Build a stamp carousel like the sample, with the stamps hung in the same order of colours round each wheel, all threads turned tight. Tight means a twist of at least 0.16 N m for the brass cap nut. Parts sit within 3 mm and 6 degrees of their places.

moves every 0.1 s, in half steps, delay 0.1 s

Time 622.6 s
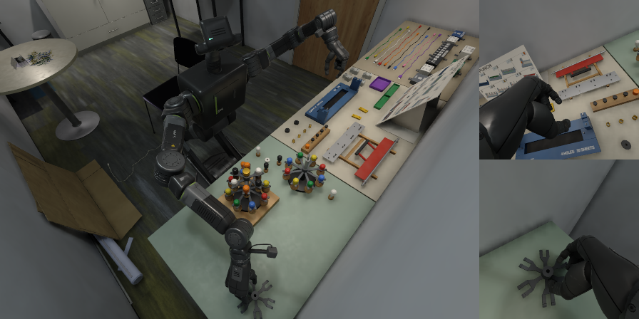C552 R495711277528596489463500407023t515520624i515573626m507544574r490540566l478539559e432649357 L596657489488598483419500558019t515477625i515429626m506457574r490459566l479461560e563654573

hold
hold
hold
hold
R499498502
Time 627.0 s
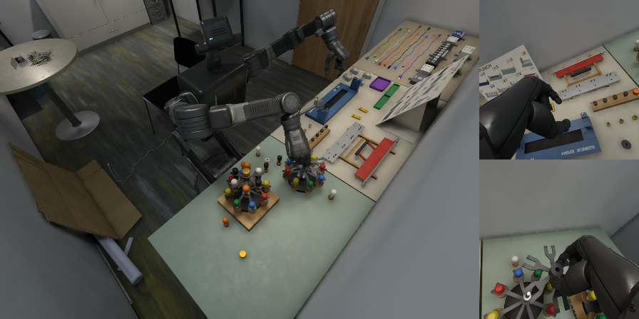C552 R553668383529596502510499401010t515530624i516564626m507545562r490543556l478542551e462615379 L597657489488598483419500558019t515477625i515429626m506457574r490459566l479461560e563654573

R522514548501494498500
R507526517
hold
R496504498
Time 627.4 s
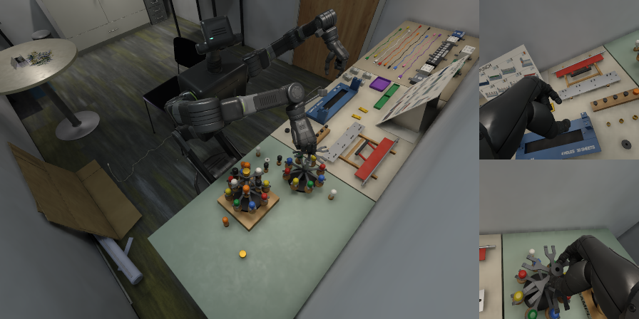C552 R556671389529596503513500401010t515530624i516564626m507545562r490543556l478542551e466616381 L596657489488598483419500558019t515477625i515429626m506457574r490459566l479461560e563654573

hold
hold
R497498501
hold
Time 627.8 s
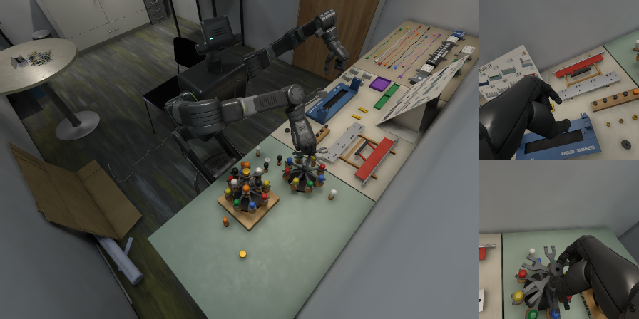C552 R556671389529595503513500401010t515530624i516564626m507545562r490543556l478542551e466616381 L596657489488598483419500558019t515477625i515429626m506457574r490459566l479461560e563654573

hold
R496498500
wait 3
R496500498499500502500
R494502499
hold
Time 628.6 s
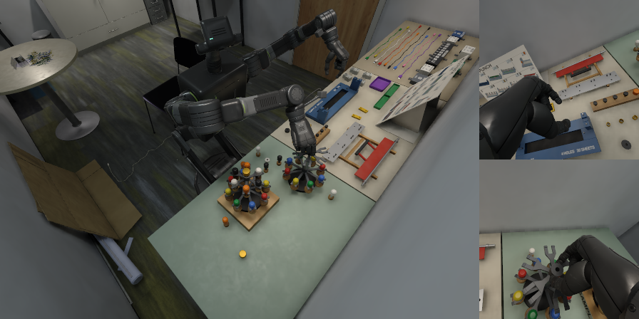C552 R555672389529596503513499401010t515530624i516564626m507545562r490543556l478542551e466616381 L596657489488598483419500558019t515477625i515429626m506457574r490459566l479461560e563654573

hold
hold
R497500501498500499500
R497504501
R497508501
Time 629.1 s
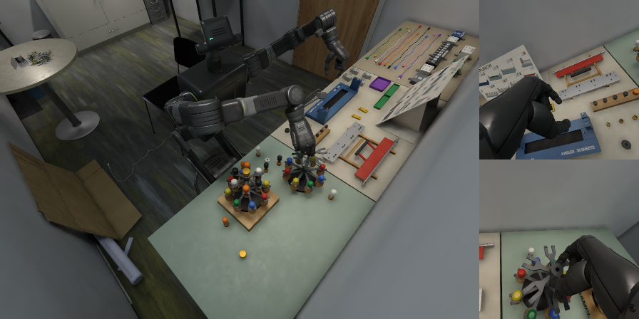C552 R555672389529596502513499401010t515530624i516564626m507545562r490543556l478542551e466617381 L596657489488598483419500558019t515477625i515429626m506457574r490459566l479461560e563654573

R498508499
hold
R497500501
hold
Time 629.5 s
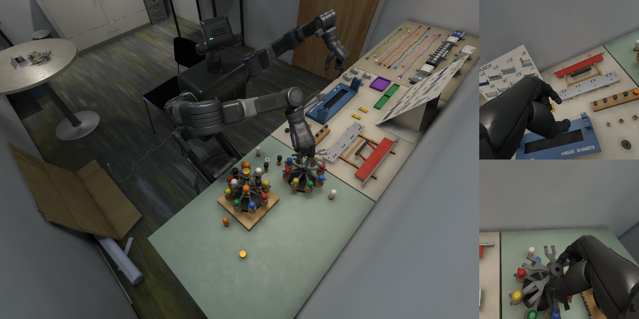C552 R555674389529596502513499401010t515530624i516564626m507545562r490543556l478542551e466617381 L596657489488598483419500558019t515477625i515429626m506457574r490459566l479461560e563654573

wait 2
R496518498
R496538498t502507498i501492498
R496546498t500503499i500497499
R498534499t500499500i500501500
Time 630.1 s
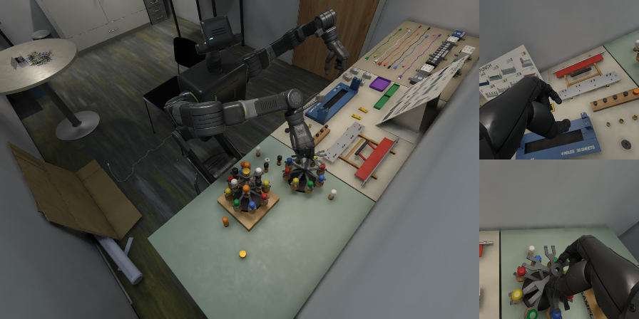C552 R555679389529596502513499401010t515529624i516564626m507545562r490543556l478542551e467620380 L596657489488598483419500558019t515477625i515429626m506457574r490459566l479461560e563654573

R499518502t500499500i500502500
Rt500498500i500502500
Rt500498500i500502500
R496498500t500494500i500506500m500499502r500499501l500499501
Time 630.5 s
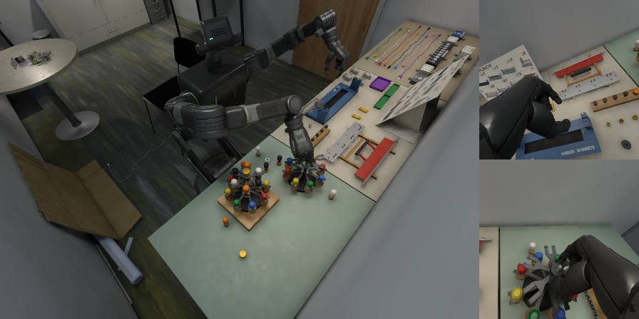C552 R556682389529596502513499401013t515527624i515566626m507545562r490543556l478542551e468621380 L596657489488598483419500558019t515477625i515429626m506457574r490459566l479461560e563654573

Rt500494500i500507500m500499506r500499502l500500503
Rr500498506l500499504
Rt500497500i500502500m499500506r500499504l501497504
R489490499t500501500i500498500m499500506r500499507l501498505e492488502
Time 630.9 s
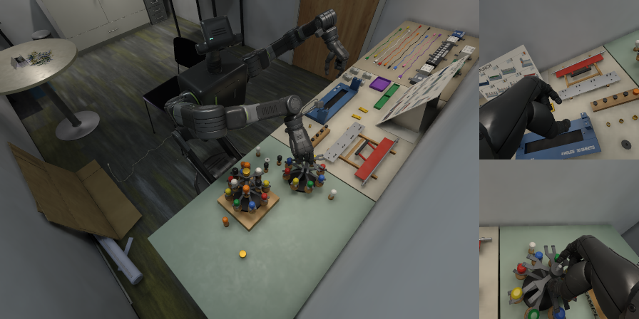C552 R555682389529596502513499401022t515521624i515573626m507544568r490541560l478541554e468621380 L596657489488598483419500558019t515477625i515429626m506457574r490459566l479461560e563654573

R472478496m500500505r500499505
R450464487501500498500m500500502
R427452474504500497500m500500502l500500502
R414450453r500500501
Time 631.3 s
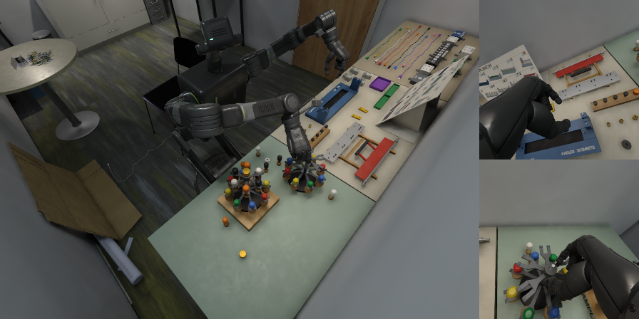C552 R550678388529596503513499401020t515523624i515571626m506544573r490540565l478539558e459617377 L597657489488598483419500558019t515477625i515429626m506457574r490459566l479461560e563655573

R413458435502500496500
R416468420502498496500
R419472415502498496500
R417470414502500496500e390512472
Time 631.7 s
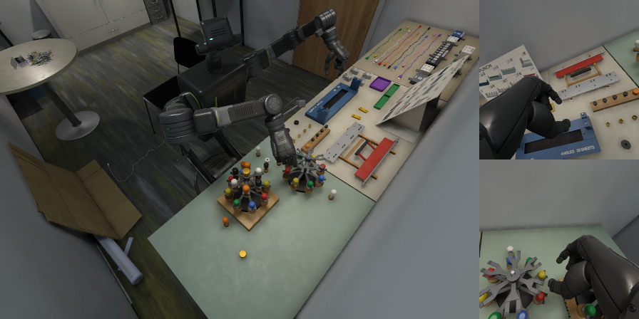C552 R534671375532595504513500401020t515523624i515571626m506544574r490540566l478539560e438617368 L596657489488598483419500558019t515477625i515429626m506457574r490459566l479461560e563655573

R417470414500500496500
R418470417
R417472414499500497500
R417472414500500496500
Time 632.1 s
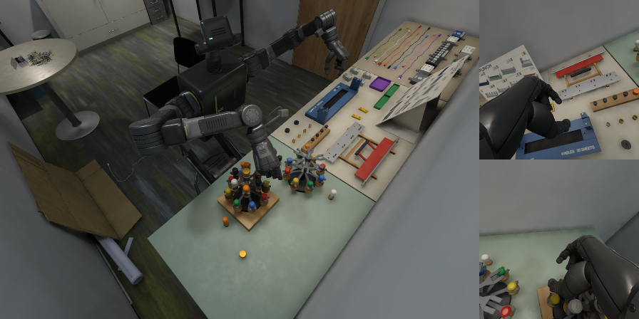C552 R518665359534594505514500401020t515523624i515571626m506544574r490540566l478539560e418622365 L596657489488598483419500558019t515477625i515429626m506457574r490459566l479461560e563654573

R413478417500500496500e402538500
R407492425500500496500e402544504
R401510435500500496500e402554508
R398530449500500496500e399564514
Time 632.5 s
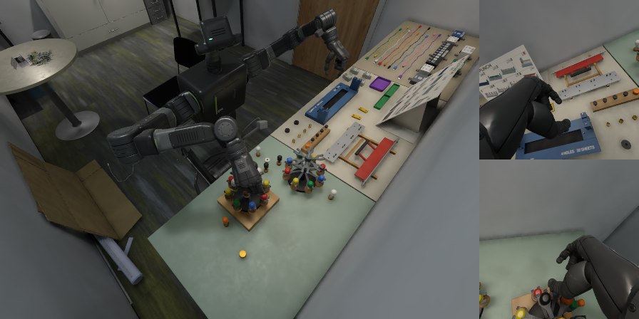C552 R502662343537593505514500401020t515523624i515571626m506544574r490540566l478539560e399630365 L596657489488598483419500558019t515477625i515429626m506457574r490459566l479461560e563654573

R397546463500500496500
R401560476500500496500
R406572485502500496500
R416582496502500496500
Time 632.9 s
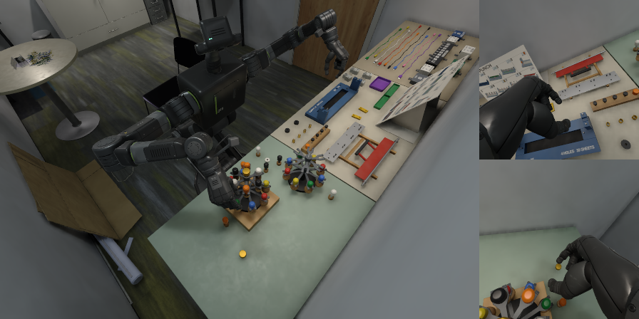C552 R480674336540591506514500401020t515523624i515571626m506544574r490540566l478539560e380646370 L596657489488598483419500558019t515477625i515429626m506457574r490459566l479461560e563655573

R425592505500500496500
R440598511500500496500
R452602513
R469592511501500498500
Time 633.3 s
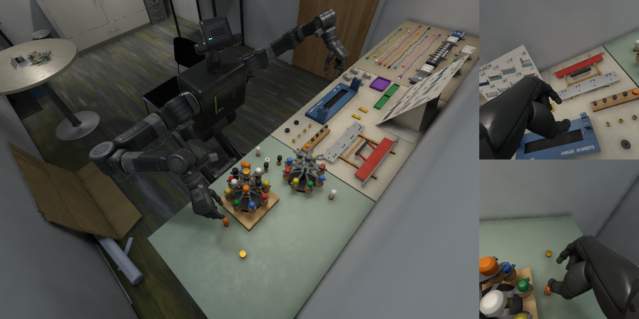C552 R469690337543590506514500401020t515523624i515571626m506544574r490540566l478539560e368660379 L596657489488598483419500558019t515477625i515429626m506457574r490459566l479461560e563654573

R485572506
R496546500
R500522500
hold
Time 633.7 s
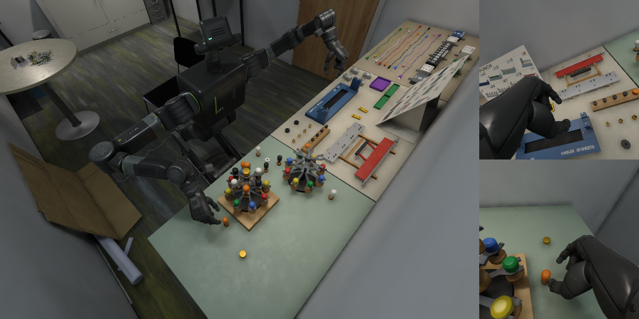C552 R466702338543590506514500401020t515523624i515571626m506544574r490540566l478539560e365662382 L596657489488598483419500558019t515477625i515429626m506457574r490459566l479461560e563654573

hold
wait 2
R501498498
R504498497
hold
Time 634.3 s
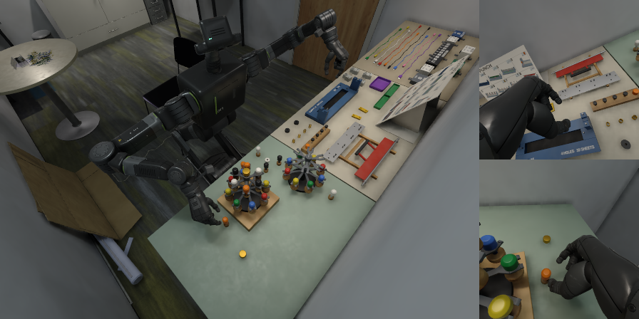C552 R466703338543590506514500401020t515523624i515571626m506544574r490540566l478539560e365662381 L596657489488598483419500558019t515477625i515429626m506457574r490459566l479461560e563654573

hold
hold
R509520500
R518538501t500502501i499497500
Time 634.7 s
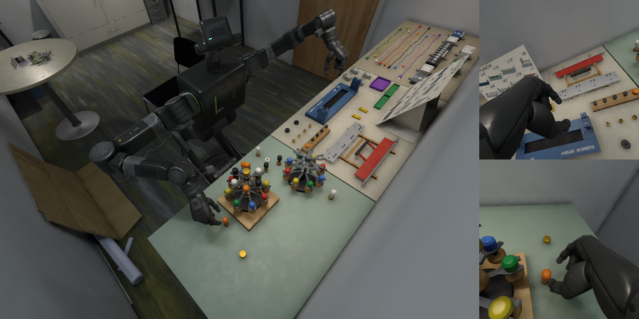C552 R467703338543590506514500401020t515523624i515571626m506544574r490540566l478539560e366662381 L596657489488598483419500558019t515477625i515429626m506457574r490459566l479461560e563654573

R524550502t500507501i499494500
R522544501t500509500i500494500
R515528501t500506500i500493500
R506512501t500503499i500496499
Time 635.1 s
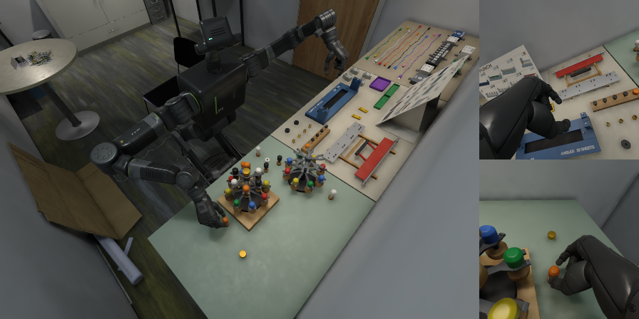C552 R471712339543590506514500401010t515530625i515566626m506544574r490540566l478539560e370659377 L596657489488598483419500558019t515477625i515429626m506457574r490459566l479461560e563654573

Rt501506498i501492498m500500499r500500499l501500499
Rt501509497i502492497m500500497r500500497l501500497
Ri501493498
R500486500i501493498m500500497r500500497
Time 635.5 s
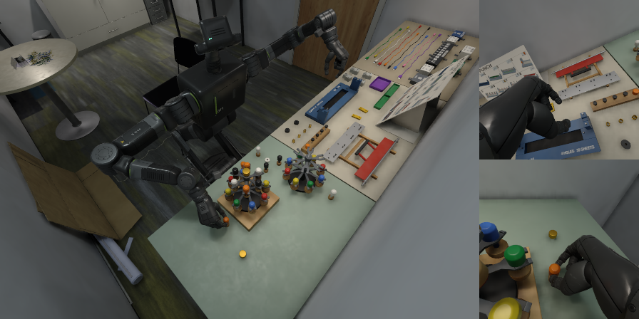C552 R471712339543590506514500401007t515531624i516563625m506544572r490540564l479539557e370659377 L596657489488598483419500558019t515477625i515429626m506457574r490459566l479461560e563654573

R500464500i501492498m500500497r500500497l501501497
R500432500m500500497
R500404500m500500497r500500497
R517392493t501508498i501491498m500500497r500500497l500500498
